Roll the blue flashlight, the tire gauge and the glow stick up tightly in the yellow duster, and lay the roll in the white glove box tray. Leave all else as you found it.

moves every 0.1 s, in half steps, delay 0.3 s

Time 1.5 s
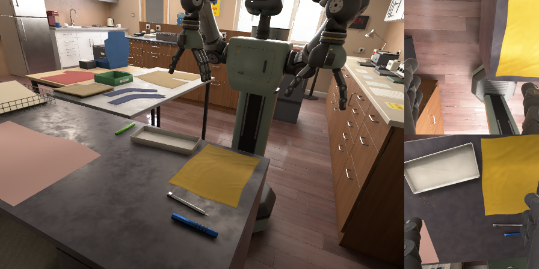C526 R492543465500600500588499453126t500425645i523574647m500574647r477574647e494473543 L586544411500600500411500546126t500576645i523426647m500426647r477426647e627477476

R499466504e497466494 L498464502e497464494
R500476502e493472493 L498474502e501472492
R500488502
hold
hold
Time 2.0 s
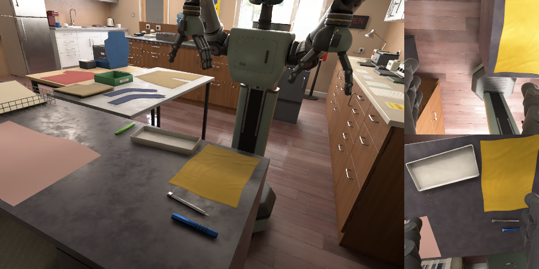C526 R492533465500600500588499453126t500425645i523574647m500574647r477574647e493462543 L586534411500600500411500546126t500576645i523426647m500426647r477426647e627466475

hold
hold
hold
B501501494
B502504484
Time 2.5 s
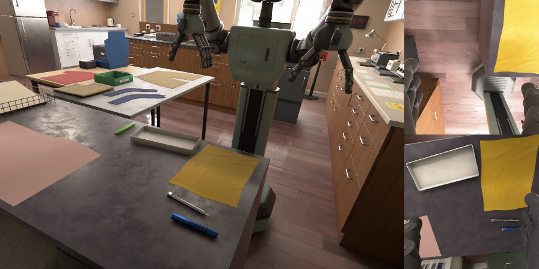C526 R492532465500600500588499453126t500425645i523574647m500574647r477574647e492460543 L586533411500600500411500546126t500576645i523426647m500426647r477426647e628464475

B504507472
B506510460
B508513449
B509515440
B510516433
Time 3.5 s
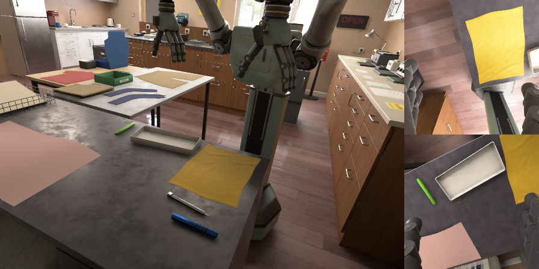C526 R467532487500600500570500429126t500425645i523574647m500574647r477574647e491460559 L541533407500600500429500571126t500576645i523426647m500426647r477426647e602464457

B511516431
B510515438
B508513448
B506510458
B504507468
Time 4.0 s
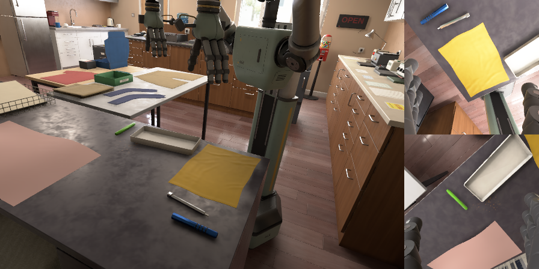C526 R450532512500600499548499412126t500425645i523574647m500574647r477574647e493460576 L500533415500600500451500587126t500576645i523426647m500426647r477426647e572464446

B502504480
B501502492
hold
hold
hold
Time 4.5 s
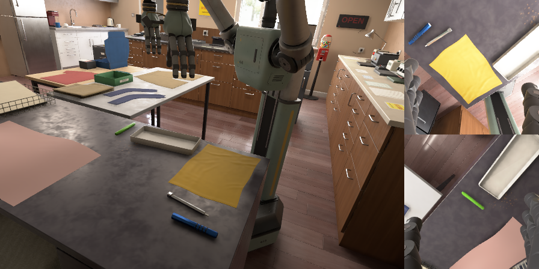C526 R445532525500600499537499407126t500425645i523574647m500574647r477574647e496460584 L483533423500600500462500593126t500576645i523426647m500426647r477426647e556464444

hold
hold
L507512493500488500500t500498500i500502500m500502500r500502500
L514530477500474500500t500494500i500506500m500506500r500506500e505512481
L522552460500456500500t500491500i500509500m500509500r500509500e512522464
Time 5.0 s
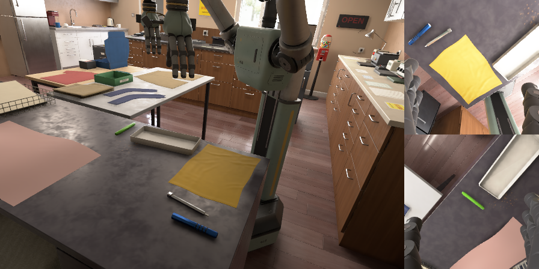C526 R445532525500600500537499407126t500425645i523574647m500574647r477574647e496460584 L483533423500600500462500593126t500576645i523426647m500426647r477426647e555464444

L526566449500442500500t500490500i500510500m500510500r500510500
L529578441500434500500t500490500i500510500m500510500r500510500
L530582438498430500500t500492500i500510500m500510500r500510500
L531580440498430500500t500493500i500511500m500511500r500511500
L529578442500430500500t500494500i500511500m500511500r500511500
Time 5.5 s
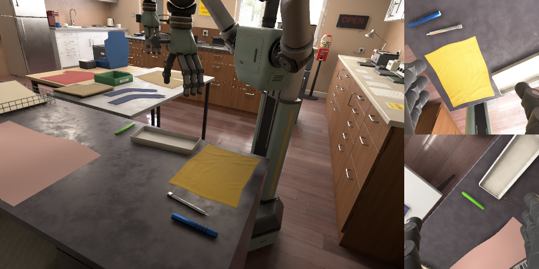C526 R445532525500600499537499407126t500425645i523574647m500574647r477574647e496460584 L487546413500600501431500573111t500566645i523437647m500437647r477437647e559468436

L529580442500430500500t500494500i500511500m500511500r500511500
L529582441500428500500t500493500i500511500m500511500r500511500
L529578441498430498500t500492499i500511500m500511500r500511500
L530580438498430498500t500491499i500512500m500512500r500512500
L529580441500430500500t500490500i500512500m500512500r500512500
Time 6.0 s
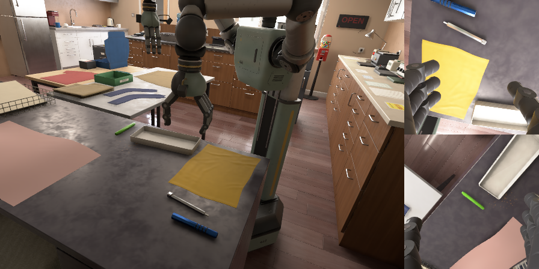C526 R445532525500600500537499407126t500425645i523574647m500574647r477574647e496460584 L495569396500600501401500514086t500556646i523453647m500453647r477453647e564483422

L531580440500430500500t500490500i500512500m500512500r500512500
L531580440498430500500t500490500i500511500m500511500r500511500
L529580441498430500500t500490500i500506500m500506500r500506500
L527578443498432500500t500490500i500505500m500505500r500505500
L524570449500438500500t500489500
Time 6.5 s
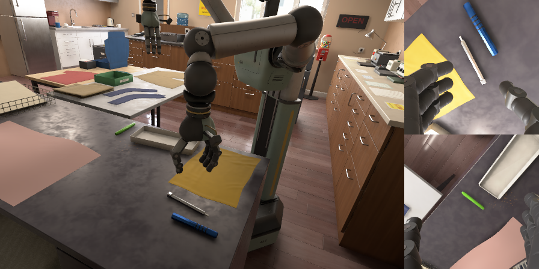C526 R445532525500600500537500407126t500425645i523574647m500574647r477574647e496460584 L503592378501600502413502450057t500544645i523470647m500470647r477470647e565499414

L520554462500452500500t500488500
L514534475498470500500t500492498i500505499m500505499r500505499
L507514491498486500500t500499500i500500499m500500499r500500499
L504502499t500498500i500499500m500499500r500499500
Lt500498500
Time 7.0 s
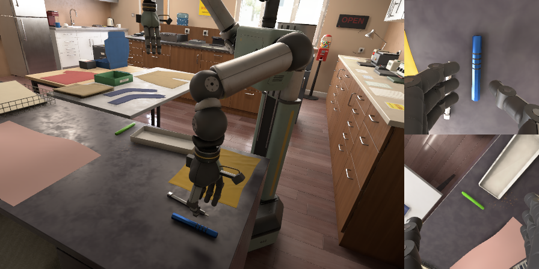C526 R445532524500600500537500407126t500425645i523574647m500574647r477574647e496460584 L509610364501600502452502412036t500530645i523476647m500476647r477476647e562514412

Lt500497500
hold
hold
L503496506
L503494508
hold
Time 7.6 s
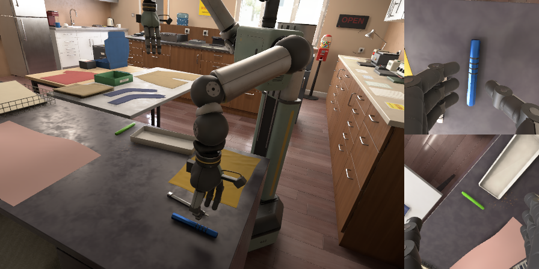C526 R445532525500600500537500407126t500425645i523574647m500574647r477574647e496460584 L510612363501600501455502411032t500526645i523476647m500476647r477476647e561516412

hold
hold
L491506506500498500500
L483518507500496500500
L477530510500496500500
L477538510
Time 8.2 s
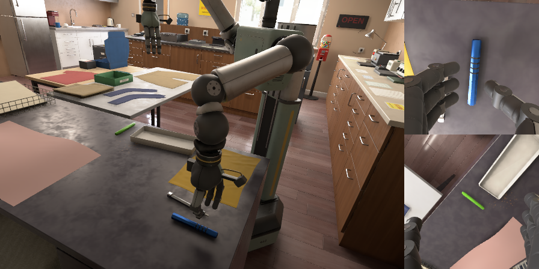C526 R445532525500600500537500407126t500425645i523574647m500574647r477574647e496460584 L510611364501600501455502411032t500526645i523476647m500476647r477476647e562516412

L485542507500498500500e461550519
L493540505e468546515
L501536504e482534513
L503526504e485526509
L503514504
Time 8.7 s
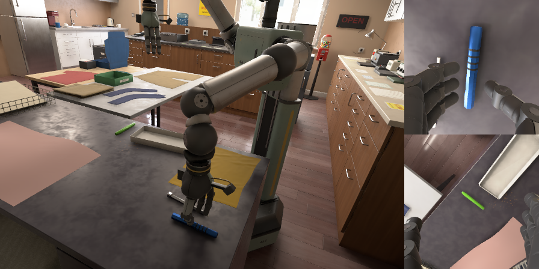C526 R445532525500600500537500407126t500425645i523574647m500574647r477574647e496460584 L504620365501600502458502409032t500526645i523476647m500476647r477476647e554524415

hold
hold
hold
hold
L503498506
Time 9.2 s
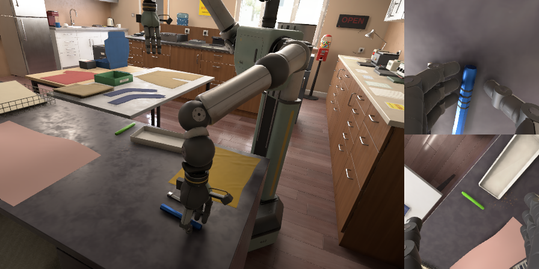C526 R445532525500600500537500407126t500425645i523574647m500574647r477574647e496460584 L504627365501600502458502409032t500526645i523476647m500476647r477476647e552529416

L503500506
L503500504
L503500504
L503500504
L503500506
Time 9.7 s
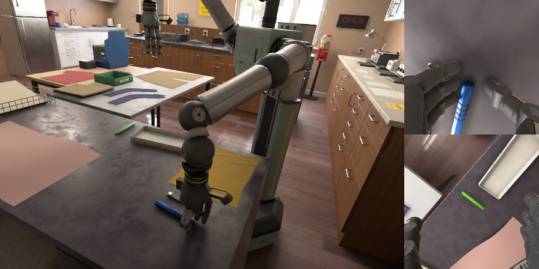C526 R445532525500600500537500407126t500425645i523574647m500574647r477574647e496460584 L504627365501600502458502409032t500526645i523476647m500476647r477476647e552529416

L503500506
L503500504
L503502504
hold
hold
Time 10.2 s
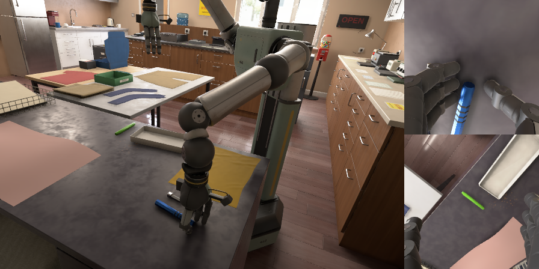C526 R445532525500600500537500407126t500425645i523574647m500574647r477574647e496460584 L504628365501600502458502409031t500525645i523476647m500476647r477476647e552529416

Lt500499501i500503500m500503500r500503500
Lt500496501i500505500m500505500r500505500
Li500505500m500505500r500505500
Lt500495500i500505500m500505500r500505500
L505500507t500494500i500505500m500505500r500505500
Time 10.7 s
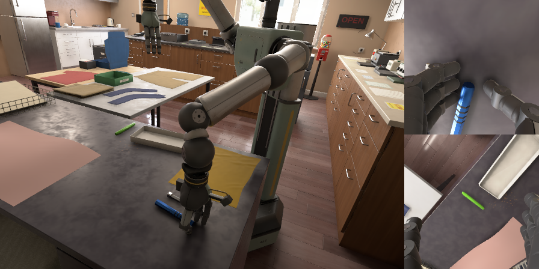C526 R445532525500600500537500407126t500425645i523574647m500574647r477574647e496460584 L504628365501600501458501409029t500524645i523477647m500477647r477477647e552529417

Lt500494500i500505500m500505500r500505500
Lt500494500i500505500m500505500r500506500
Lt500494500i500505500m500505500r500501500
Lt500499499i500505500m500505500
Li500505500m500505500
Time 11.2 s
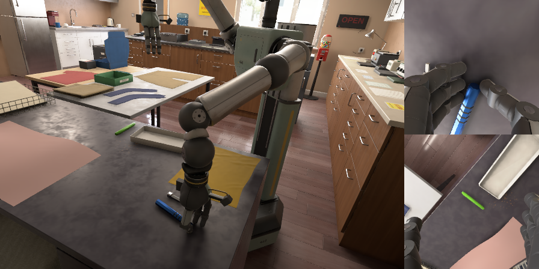C526 R445532525500600500537500407126t500425645i523574647m500574647r477574647e496460584 L504628365501600501458501409017t500520646i523485647m500485647r477484647e552529416

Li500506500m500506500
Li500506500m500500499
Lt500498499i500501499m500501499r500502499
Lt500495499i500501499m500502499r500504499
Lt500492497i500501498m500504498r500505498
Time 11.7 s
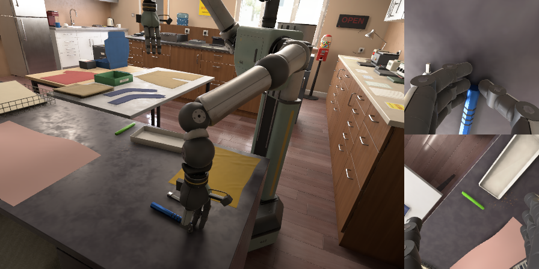C526 R445532525500600500537500407126t500425645i523574647m500574647r477574647e496460584 L504628365501600501458502409009t500518645i523492647m500491647r477485647e552529416

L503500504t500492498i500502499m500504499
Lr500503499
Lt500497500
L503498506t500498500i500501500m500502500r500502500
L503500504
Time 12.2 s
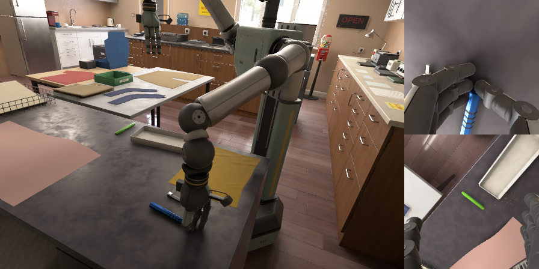C526 R445532525500600500537500407126t500425645i523574647m500574647r477574647e496460584 L504628365501600502458502409000t500512643i523495645m500494645r477489645e551530417

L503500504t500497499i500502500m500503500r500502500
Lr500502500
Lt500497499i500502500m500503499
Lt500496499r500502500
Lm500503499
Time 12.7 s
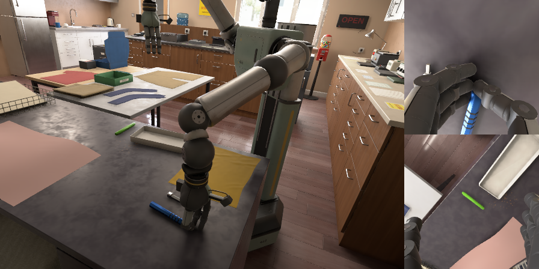C526 R445532525500600499537499407126t500425645i523574647m500574647r477574647e496460584 L504628365501600502458502409000t500510643i523497645m500495646r477491645e551530417

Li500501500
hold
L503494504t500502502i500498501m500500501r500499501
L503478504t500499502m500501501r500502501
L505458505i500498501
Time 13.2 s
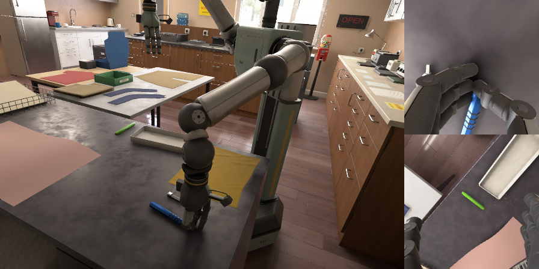C526 R445532525500600500537500407126t500425645i523574647m500574647r477574647e496460584 L504628365501600502458502409000t500509643i523498645m500495646r477493645e551530417

L507440517t500497501r500503501
L509448519t500499500r500499500
L506474511t500496498i500502499m500504498r500501499
Lt500492497i500503499m500506498r500503499
Lt500491496i500504498m500506497r500504498
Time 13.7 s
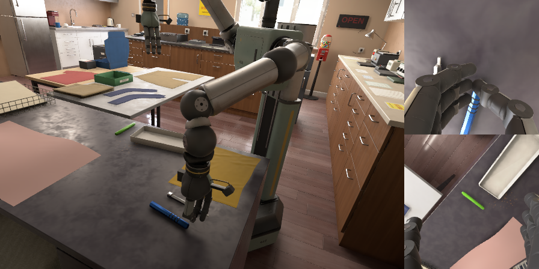C526 R445532525500600500537500407126t500425645i523574647m500574647r477574647e496460584 L504619367501600502458502409000t500509645i523496646m500494647r477495647e555524414

L497498505500502500500t500494497i500501499m500505498r500502499
L487496508500504500500t500504499i500492501m500497499r500493501
L478496512500506500500t500515500i500481502m500487499r500483502
L472498515500508500500t500518501i500481502m500488499r500480502
L470500513498508500500i500484501m500486500
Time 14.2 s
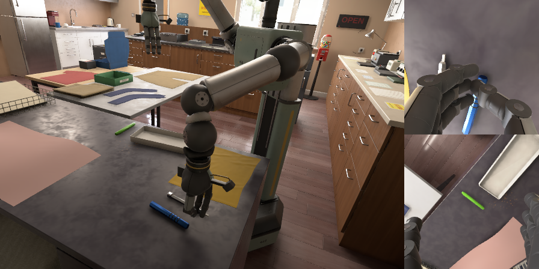C526 R445532525500600500537500407126t500425645i523574647m500574647r477574647e496460584 L504618367501600502457502410000t500507644i523499645m500493647r477497645e557522414

L471500511498508500500m500491500r500492500
L471498511500508500500
L472498513500508502500
L474502514500508502500
R503498504 L476506512500506500500
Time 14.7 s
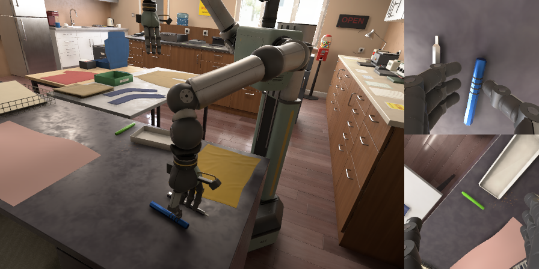C526 R445532525500600500537500407126t500425645i523574647m500574647r477574647e496460584 L496618369501600501451502413029t500524645i523478647m500478646r477477647e548524419

L480512511498506500500
L487524510498504500500
L497532507
L501534506
L503524504
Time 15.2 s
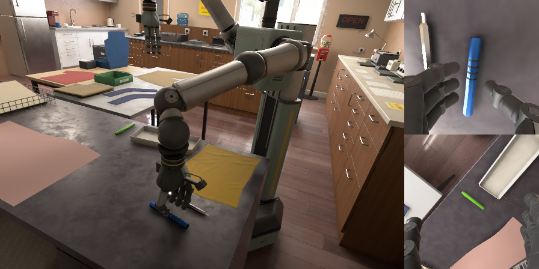C526 R445532525500600500537499407126t500425645i523574647m500574647r477574647e497460584 L488621371501600501445502416031t500525645i523476647m500476646r477476647e538530427

L503510506
hold
hold
hold
hold
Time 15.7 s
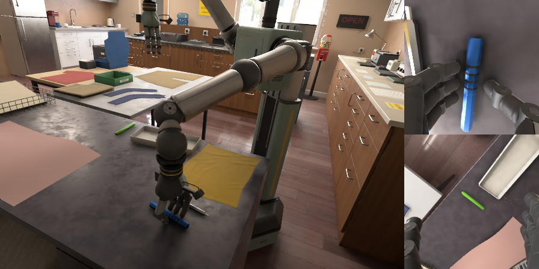C526 R445532525500600500537500407126t500425645i523574647m500574647r477574647e497460584 L488628372501600501445502417031t500525645i523476647m500476646r477476647e536536429

hold
L505496505
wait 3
L505498505
L505500505
L505502505
hold
Lt500501500
Lt500497500i500504500m500503500r500504500
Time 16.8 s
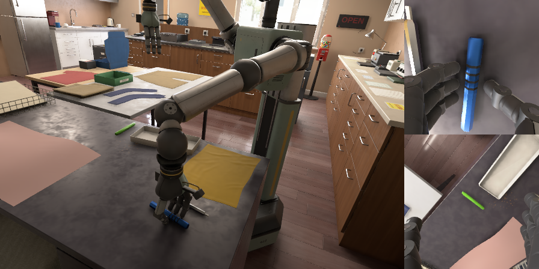C526 R445532525500600500537500407126t500425645i523574647m500574647r477574647e497460584 L488628372501600501445502417031t500525645i523476647m500476646r477476647e536536429

Lt500496500i500506500m500505500r500505500
Lr500505500
Lt500495500i500506500m500505500r500505500
Li500506500m500505500r500505500
Lt500495500i500506500r500506500
Lt500495500i500506500m500505500r500506500
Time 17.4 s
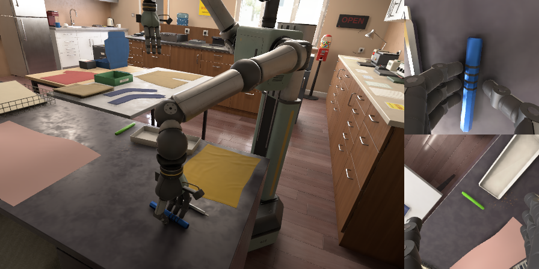C526 R445532525500600500537500407126t500425645i523574647m500574647r477574647e496460584 L488628371501600501445501417026t500523645i523481647m500480646r477481647e536536429

L505500507t500495500i500506500m500505500r500506500
Lt500499500i500506499m500505500r500501499
Lt500500499i500501499m500505500r500500499
Lt500498499i500502499m500501500r500502499
L505500507t500494498i500503499m500501499r500505499
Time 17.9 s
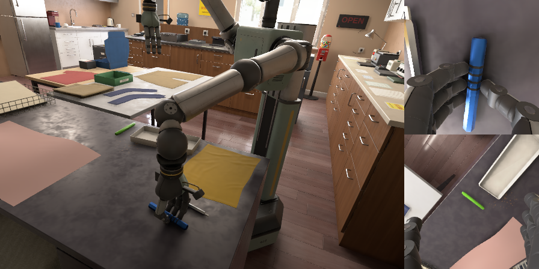C526 R445532525500600500537500407126t500425645i523574647m500574647r477574647e497460584 L488628371501600501445501417016t500520645i523488647m500487647r477487647e536536429

Lt500491498i500505499m500502499r500506499
Lt500489497i500506498m500504498r500506498
hold
hold
L505484507
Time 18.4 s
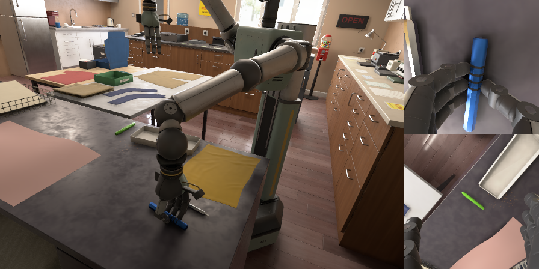C526 R445532525500600500537500407126t500425645i523574647m500574647r477574647e497460584 L488628372501600501445501417014t500520645i523489647m500488647r477488647e536536429

L507464507
L511444514
L518436525
L530452544
L538472557502498498500
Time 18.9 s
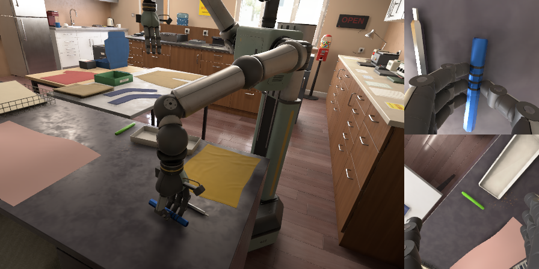C526 R445532525500600500537500407126t500425645i523574647m500574647r477574647e497460584 L488623372501600501445502417013t500519645i523490647m500489646r477488647e537533428

L542484568
L546492580500498500500
L551494589500496500500e582488466
L554496590e563482479
L556498594502498500500e556484485
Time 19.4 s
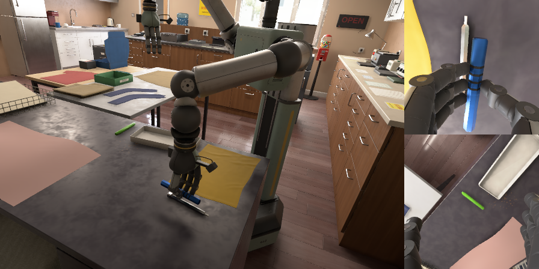C526 R446532525500600500537500407126t500425645i523574647m500574647r477574647e497460584 L496614385501600501446502416013t500519645i523490647m500489646r477488647e557520414

L556500594502496500500
L556498592502496500500
L554498590500496500500
L554498590
L554498590502498498500
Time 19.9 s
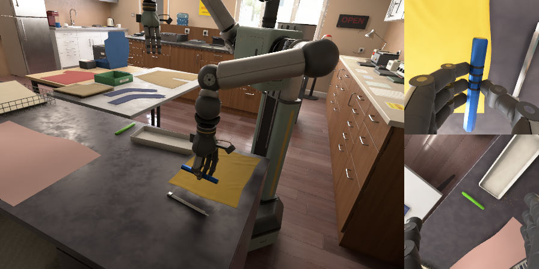C526 R445532525500600500537499407126t500425645i523574647m500574647r477574647e497460584 L511614409501600501450501414013t500519645i523490647m500489646r477488647e577516407

L555498590502496498500
L555500590e512500498
L553500588502496500500e506500499
L553498588500496500500e498500498
L551500585500496500500
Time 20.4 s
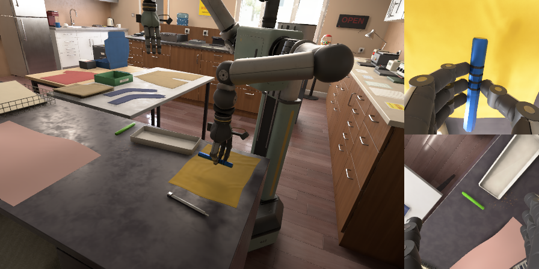C526 R445532525500600500537499407126t500425645i523574647m500574647r477574647e497460584 L525614434501600501453502412013t500519645i523490647m500489646r477488647e586519405

L545512578
L534526559502498500500
L522538537
L511544520
L506542509
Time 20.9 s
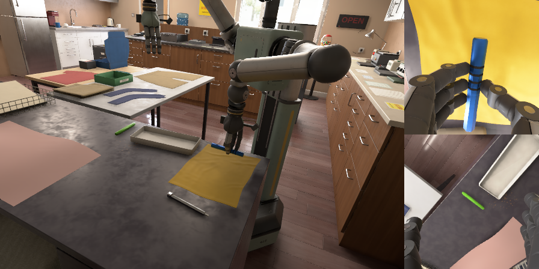C526 R445532525500600500537500407126t500425645i523574647m500574647r477574647e497460583 L538616455501600501455502411013t500519645i523490647m500489646r477488647e585519405

L501534504500500500500t500494498i500504498m500502499r500504498
L500516502t500499500i500501500m500501500r500501500
L500502502t500501500i500499500m500499500r500499500
hold
Lt500501500i500499500m500499500r500499500
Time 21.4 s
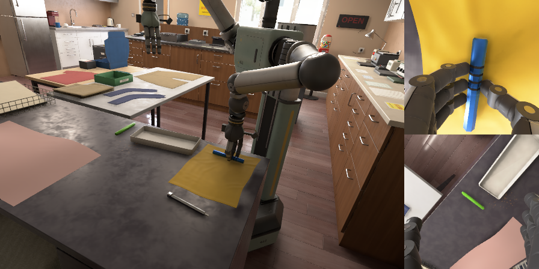C526 R445532525500600500537500407126t500425645i523574647m500574647r477574647e497460583 L541627459501600502456502410014t500520645i523489647m500488646r477488647e581525406

Li500499500m500499500r500499500
Lt500504500i500496500m500496500r500496500
Lt500505500i500493500m500492500r500492500
Li500491499
Lt500501499i500494499
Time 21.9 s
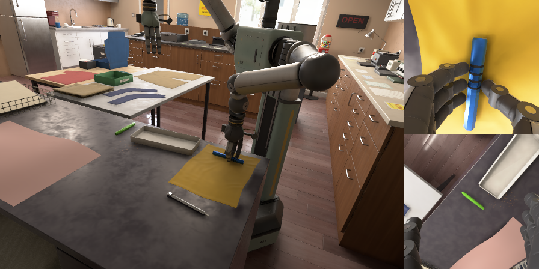C526 R445532525500600500537500407126t500425645i523574647m500574647r477574647e497460583 L541627459501600502456502410017t500522645i523488647m500487647r477486647e581525406

Lt500499499
Lt500498500
Lt500498500
Lt500498500
hold
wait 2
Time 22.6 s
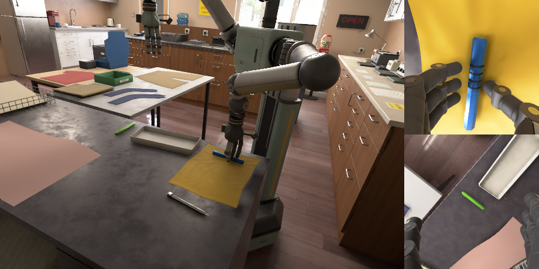C526 R445532525500600500537500407126t500425645i523574647m500574647r477574647e497460583 L541627459501600502456502410027t500524645i523479646m500479647r477479647e581525406

hold
L498500500
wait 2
L500496502
L500482502
L502464502e506476499
L502444502
L502434502
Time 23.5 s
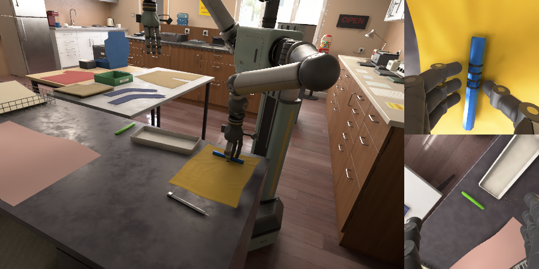C526 R445532525500600500537500407126t500425645i523574647m500574647r477574647e497460583 L540627459501600502456502410026t500523645i523479646m500479647r477479647e580525406

L500440502
L500456502e504472501
L502478502
hold
hold
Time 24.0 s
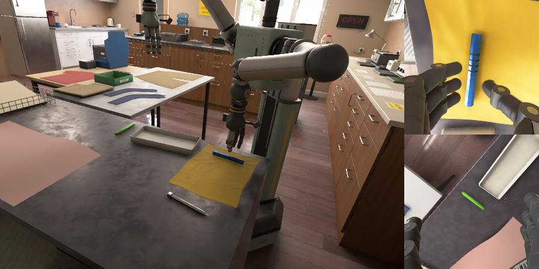C526 R445532525500600500537499407126t500425645i523574647m500574647r477574647e496460584 L540613459500600502456502410026t500523645i523479646m500479647r477479647e584518405

hold
Lt500502501i500496501m500497501r500496501
L500498502t500515505i500481503m500485504r500476504
Lt500531505i500454502m500466504r500448499
Lt500544501i500432488m500455500r500437489
Lt500541496i500445484m500461496r500448483
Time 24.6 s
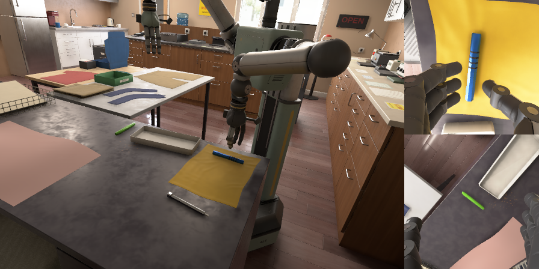C526 R445532525500600500537500407126t500425645i523574647m500574647r477574647e496460584 L540611459501600502456502410027t500523645i523478647m500479647r477478647e584516405

Li500469486m500477495
Li500487491r500487491
Lt500507497i500491493r500489492
Li500492494
R499508504500498500500t500503500i500497500m500497500r500497500 L497498494t500498499i500493495m500503500
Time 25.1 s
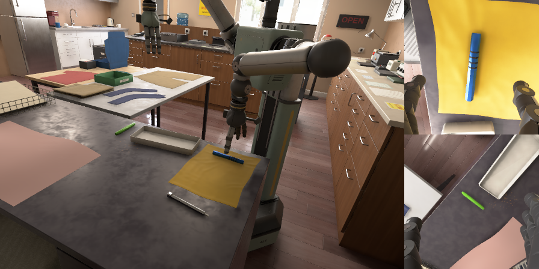C526 R445532525500600500537500407126t500425645i523574647m500574647r477574647e496460584 L540611459501600502456502410122t500569647i523409638m500429648r477408637e584516405

R494524503500494500500t500507500i500493500m500493500r500493500 L490498479t500494500m500507500
R488546502500486500500t500510500i500491500m500491500r500491500 L479498459502502498500t500491500m500509500
R480570501500480500500t500511500i500490500m500490500r500490500 L467498438504504497500t500490500m500510500
R474584500498476500500t500509500i500490500m500490500r500490500 L459498424504504497500t500490500m500510500
R472592501498474500500t500507500i500489500m500489500r500489500 L458500416504504497500t500492500m500511500
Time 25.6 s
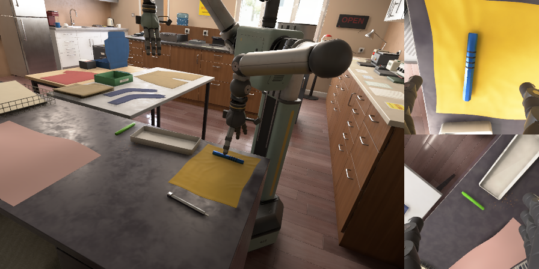C526 R445534525500600500539500408124t500428645i523570647m500570647r477570647e495461584 L539611456501600502456502410124t500572645i523397629m500430647r477398629e585516405

R472594503500472500500t500506499i500489499m500489499r500489499e454556493 L458500416504504497500t500494499m500511499
R470596503500472500500t500506499i500489499m500489499r500489499e452566492 L457498414502504500500t500494499m500511499
R470596501498474500500t500507499i500489500m500489500r500489500e456570491 L455498412502504500500t500494500m500511499
R472596501498474500500t500508499i500489500m500489500r500489500e460574488 L455498412504504497500t500493500m500511495e462488504
R472594501498472500500t500508500i500489500m500489500r500489500e465570484 L455498414504504497500t500492500m500511490
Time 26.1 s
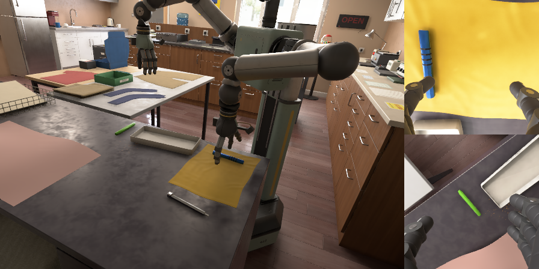C526 R437557524501600500559499419095t500441646i523554647m500554647r477554647e485472584 L528611435504600506453507412095t500559646i523397629m500446647r477398629e589517405

R472596501498472500500t500509500i500489500m500489500r500489500e468572479 L453496413502504498500t500491499m500511486
R472596501500474500500t500510500i500488500m500488500r500488500e472580478 L455498414502504498500t500491496m500510489
R472594501500474500500t500510500i500488500m500488500r500488500e476586476 L455498414502504500500t500491493m500510494
R472594503500472500500t500510500i500490500m500490500r500490500e481588473 L455500414502504500500t500491491m500503498
R474586500498474502500t500510500i500495500m500495500r500495500e489576471 L458498420502504498500t500491488m500503499
